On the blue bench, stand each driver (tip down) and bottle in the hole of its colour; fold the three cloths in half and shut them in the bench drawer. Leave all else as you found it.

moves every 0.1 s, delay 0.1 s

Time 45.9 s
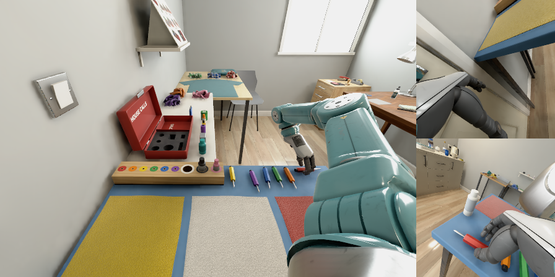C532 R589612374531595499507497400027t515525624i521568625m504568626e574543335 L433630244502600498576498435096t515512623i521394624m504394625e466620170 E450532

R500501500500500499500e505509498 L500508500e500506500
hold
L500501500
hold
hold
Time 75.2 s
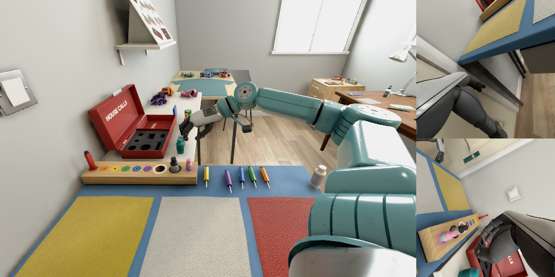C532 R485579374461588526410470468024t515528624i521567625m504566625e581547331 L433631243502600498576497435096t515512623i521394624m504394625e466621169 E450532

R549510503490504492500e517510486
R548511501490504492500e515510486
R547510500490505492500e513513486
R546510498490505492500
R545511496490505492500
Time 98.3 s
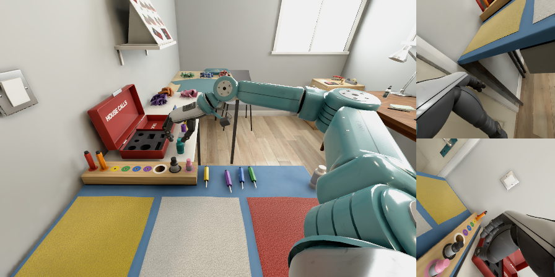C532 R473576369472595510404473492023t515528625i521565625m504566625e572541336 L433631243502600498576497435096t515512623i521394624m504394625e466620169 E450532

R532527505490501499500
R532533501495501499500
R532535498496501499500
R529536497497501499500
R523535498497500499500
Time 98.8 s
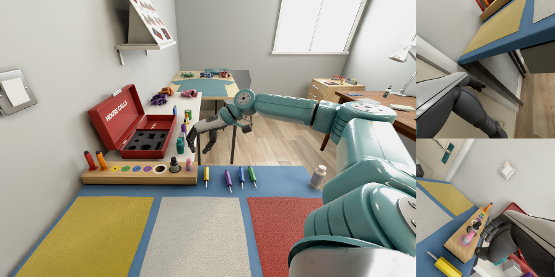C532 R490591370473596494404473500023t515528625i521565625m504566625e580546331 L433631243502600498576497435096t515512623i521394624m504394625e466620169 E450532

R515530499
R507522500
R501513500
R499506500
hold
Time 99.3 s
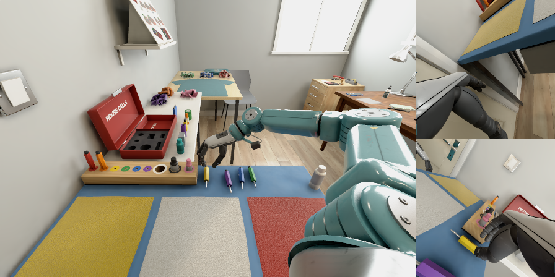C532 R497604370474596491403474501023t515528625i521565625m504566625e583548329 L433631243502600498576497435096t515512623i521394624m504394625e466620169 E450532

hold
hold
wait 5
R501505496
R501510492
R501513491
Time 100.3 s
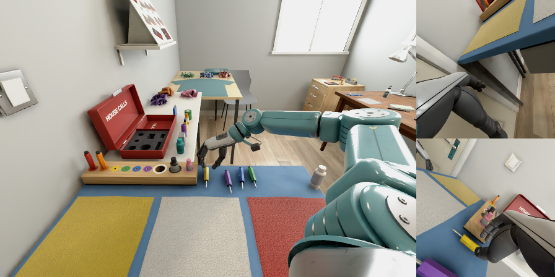C532 R497607368474596492403474501023t515528625i521565625m504566625e583549329 L433631243502600498576497435096t515512623i521394624m504394625e466620169 E450532

R501512493
R500509496
R500506498
R502504500
R504503500
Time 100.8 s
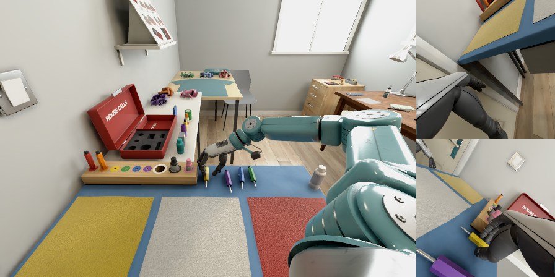C532 R497611366474596491403474501023t515528625i521565625m504566625e583549328 L433631243502600498576497435096t515512623i521394624m504394625e466620169 E450532

R505502500500501498500
R505502500500501496500
Rm500498500
Ri499499500
hold
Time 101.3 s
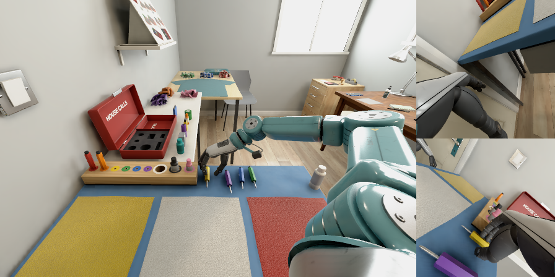C532 R499611366477597492403477501024t515528625i521567626m504568626e584549328 L433631243502600498576497435096t515512623i521394624m504394625e466620169 E450532

Ri499498499m500496499
hold
Rm500495499
Ri500498500
hold
Ri501497500m500495499
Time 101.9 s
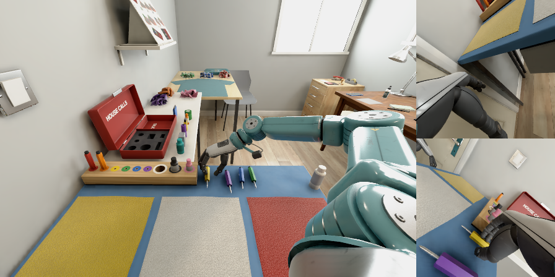C532 R499611366477597492403477501024t515528625i521566625m504567626e584549328 L433631243502600498576497435096t515512623i521394624m504394625e466620169 E450532

hold
R503503501m500494499
R504502500
R505502500m500495498
R507503500m500495498
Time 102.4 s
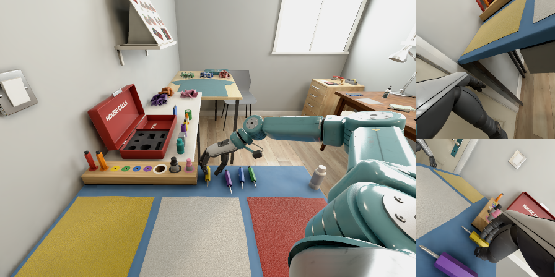C532 R499610366476597492403476501022t515528625i522564625m504566626e585549328 L433631243502600498576497435096t515512623i521394624m504394625e466620169 E450532

R508504500i500501500
R507504500
R507504500
R508504500i500501500m499499501
R507504500
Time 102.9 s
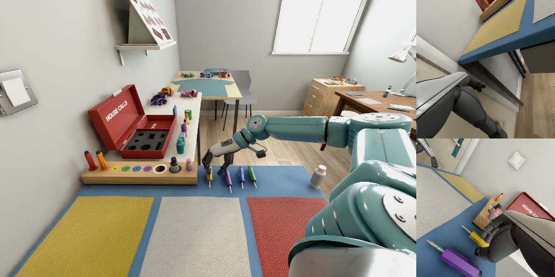C532 R502610366476597492403477501021t515528625i522565625m504562623e586549326 L433631243502600498576497435096t515512623i521394624m504394625e466620169 E450532

Rm499502502
Ri499498500m500502501
Rm500503501
Rm500504502
Rm501504502
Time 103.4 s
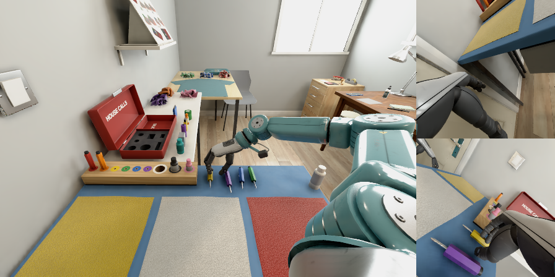C532 R503610366476597492403477501022t515528625i521567626m503562624e587550326 L433631243502600498576497435096t515512623i521394624m504394625e466620169 E450532

Ri500497499m501505502
Ri500496499
Rm500506502
Ri500496499
Ri500495499m500507502
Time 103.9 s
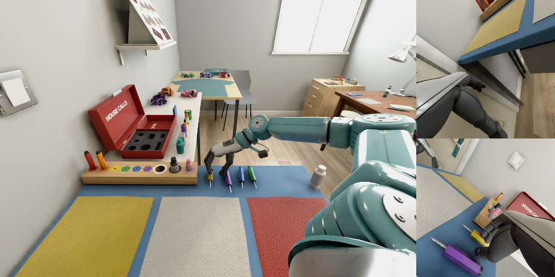C532 R503610366477597492403477502022t515528625i521567626m504563624e587550326 L433631243502600498576497435096t515512623i521394624m504394625e466620169 E450532

Rm500507502
R500503500m500508502
R499499500i499494499m500508503
R497496500
R492497500
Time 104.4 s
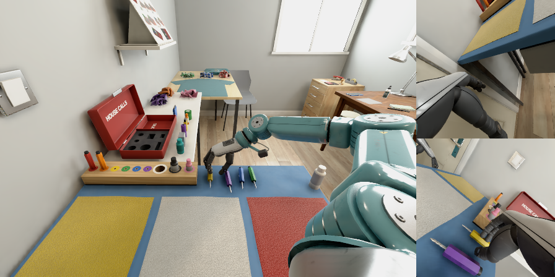C532 R503610366477597492403477502023t515528625i521564625m504569626e587550325 L433631243502600498576497435096t515512623i521394624m504394625e466620169 E450532

R489499500i500502500m500498499
R489503500i501503501m500495499
R492505500i501503501m500495499
R496507500m500497499
R500507500i500501500
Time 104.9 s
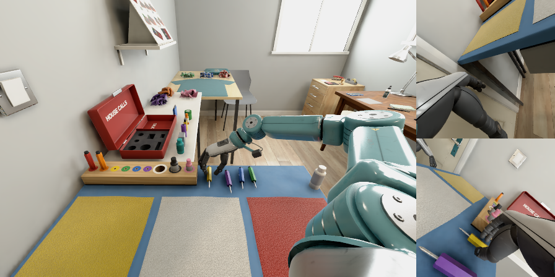C532 R499610366477597492403477501023t515528625i521565626m504566626e584549328 L433631243502600498576497435096t515512623i521394624m504394625e466620169 E450532

R503505500500500499500
R505502500500499497500
R506501500500499495500
R506502500500500493500
R505502500500500492500
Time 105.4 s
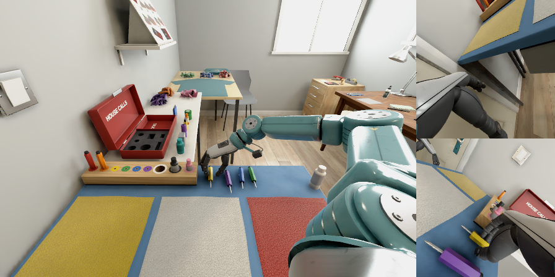C532 R501612366482598492402482501023t515528624i521566626m504566625e584549328 L433631243502600498576497435096t515512623i521394624m504394625e466620169 E450532

R504501500500500492500
R501500500500500495500
R500500500
hold
hold
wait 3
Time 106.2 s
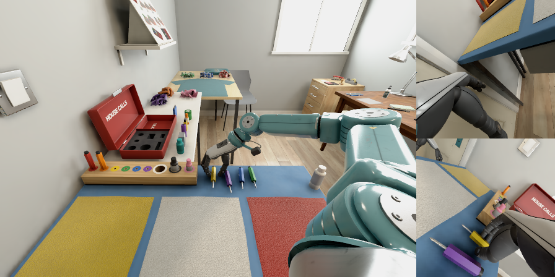C532 R502612366491599491400491501023t515528624i521566626m504566625e583548329 L433631243502600498576497435096t515512623i521394624m504394625e466620169 E450532

hold
Ri500499499
R500500501500501499500
R499500506500504498500
R497500510500506496500
R498501509500505497500i500500501
R499502504500503498500
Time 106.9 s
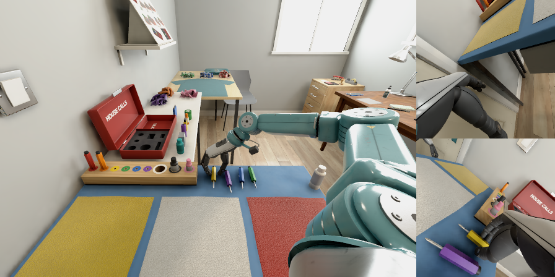C532 R502612369494599492400495506022t515528624i521565625m504566625e581548330 L433631243502600498576497435096t515512623i521394624m504394625e466620169 E450532

R500503501
R500503500
R500503500
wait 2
Rt500504500i500495500m500496500
Rt500505500i500494500m500495500
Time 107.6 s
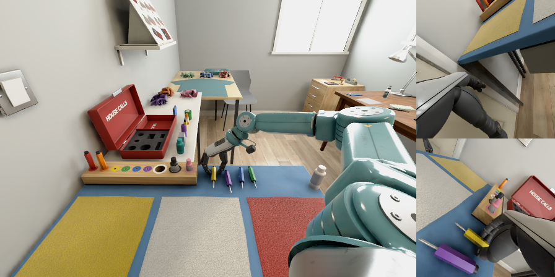C532 R502613370495600492400496508022t515528624i521565626m504566625e581548331 L433631243502600498576497435096t515512623i521394624m504394625e466620169 E450532

Ri500494500m500495500
Rt500506500i500493500m500495500
Rt500502500i500499500m500495500
Rt500506498i500496498m500499499
Rt500511496i499494497m500499498
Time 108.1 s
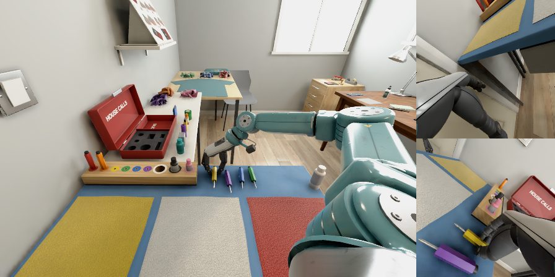C532 R502613370495600492400496508016t515528626i521559627m504560626e581548331 L433631243502600498576497435096t515512623i521394624m504394625e466620169 E450532

Rt501516495i499491497m500497498
Rt501517495i499491497
Rt501516496
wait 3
R499501500
R499499500
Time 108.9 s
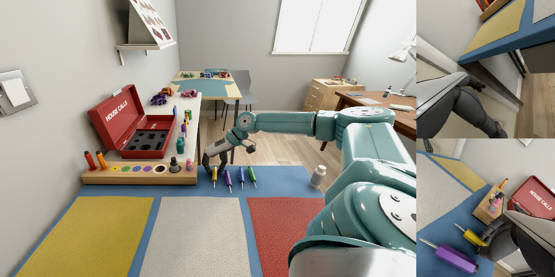C532 R502613370495600492400496508014t515529625i521558626m504559625e581548331 L433631243502600498576497435096t515512623i521394624m504394625e466620169 E450532

R499497500
R500494500
R501492500
R500492500
R500492500
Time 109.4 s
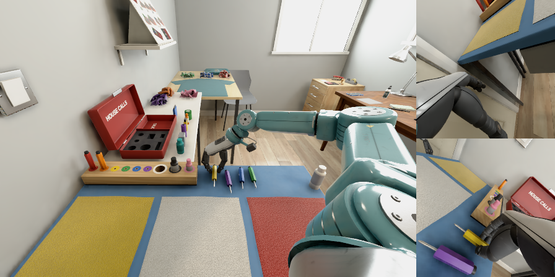C532 R502610370495600492400496508014t515530625i521559626m504560625e582548330 L433631243502600498576497435096t515512623i521394624m504394625e466620169 E450532

R500492500
R500494500
hold
hold
hold
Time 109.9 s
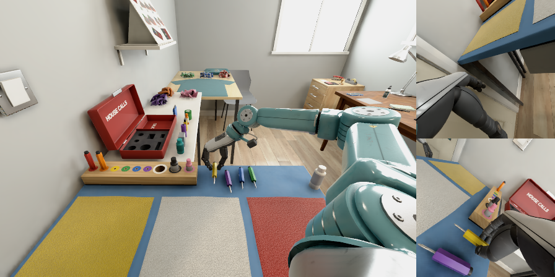C532 R502608370495600492400496508014t515530625i521559626m504560625e582548330 L433631243502600498576497435096t515512623i521394624m504394625e466620169 E450532

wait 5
R500494500
R500488500
R497480501
R493476503501500500500
R485474507506498501500
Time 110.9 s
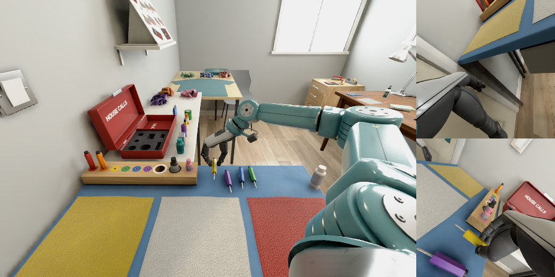C532 R500600370495600492400496508014t515530625i521559626m504560625e582547330 L433631243502600498576497435096t515512623i521394624m504394625e466620169 E450532

R477475510511496502500
R469476511514496503500
R465478509515496504500
R464480500516495504500
R464482491517495504500
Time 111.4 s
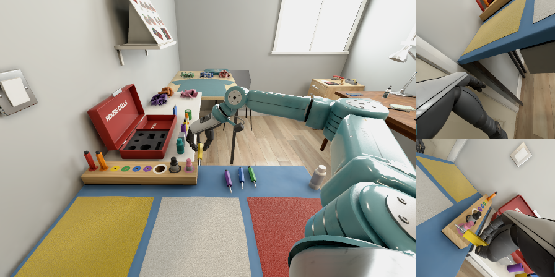C532 R486589375490599513400490500014t515530625i521559626m504560625e576545334 L433631243502600498576497435096t515512623i521394624m504394625e466620169 E450532

R464484484518495504500e491492505
R464485480518495504500e490490505 Le500500500
R463485478518495504500
R463486478518495504500
R464485478518495504500
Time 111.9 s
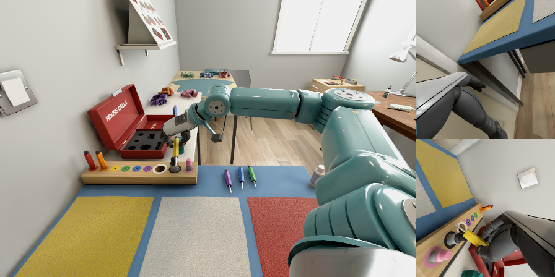C532 R467580367482589543402486487014t515530625i521559626m504560625e570540337 L434631243502600498576497435096t515512623i521394624m504394625e466620168 E450532

R465485478518495504500
R463485478517495504500
R463487479517495504500
R465489482518495504500
R467492485518495504500
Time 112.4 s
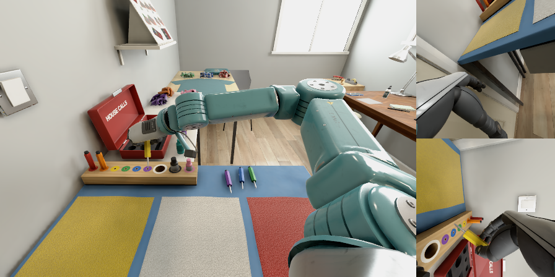C532 R447572357472570566404486474014t515530625i521559626m504560625e557536342 L433631243502600498576497435096t515512623i521394624m504394625e466620169 E450532

R470498491518495505500m500495498e472501505
R473506498518495505500
R475511504518495504500
R476513506518495504500
R477513506518495504500
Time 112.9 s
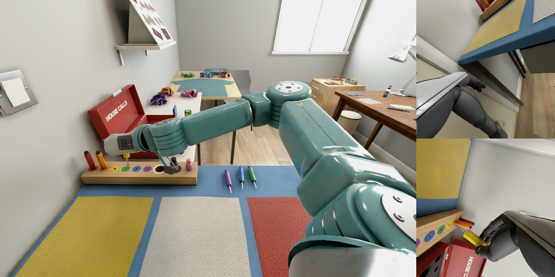C532 R432573356461543581408490462014t515530625i521559626m504560625e542539345 L433631243502600498576497435096t515512623i521394624m504394625e466620169 E450532

R477514506518495504500
R478514507518495504500
R479514507517495503500
R482513507511496502500
R484512507505498501500
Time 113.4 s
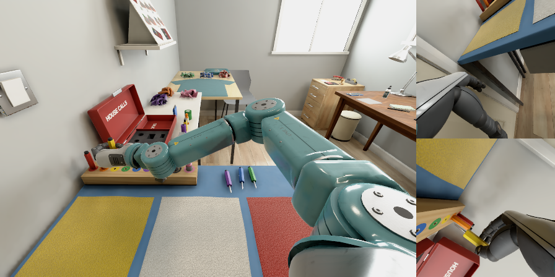C532 R420580359452515587412498452014t515530625i521559626m504560625e532549345 L433631243502600498576497435096t515512623i521394624m504394625e466620169 E450532

R486511508e486506498
R487510508e487504498
R490508507e492504499
R494507505e494504499
R497504502
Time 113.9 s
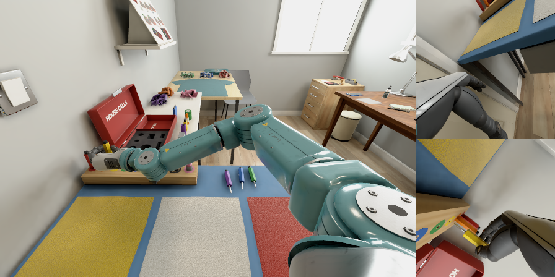C532 R413584363451512586413499451014t515530625i521559626m504560625e526553344 L434631243502600498576497435096t515512623i521394624m504394625e466620169 E450532

hold
hold
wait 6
R500501501
R500503501
R500503500
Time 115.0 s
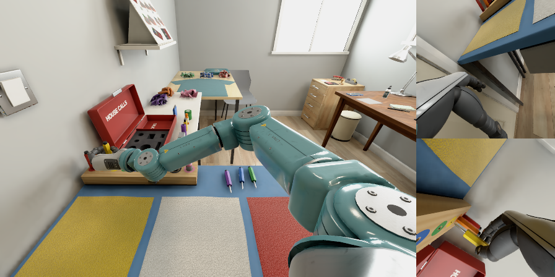C532 R413585364451512586413499451014t515530625i521559626m504560625e525553344 L433631243502600498576497435096t515512623i521394624m504394625e466620169 E450532

R500503500
R500503500
R500503500
R500503500
R500503500
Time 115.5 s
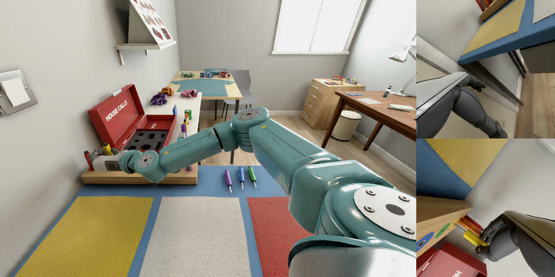C532 R413587364451512586413499451014t515530625i521559626m504560625e525554344 L433631243502600498576497435096t515512623i521394624m504394625e466620169 E450532

R500503499
R500502499
R500501500
hold
hold
hold
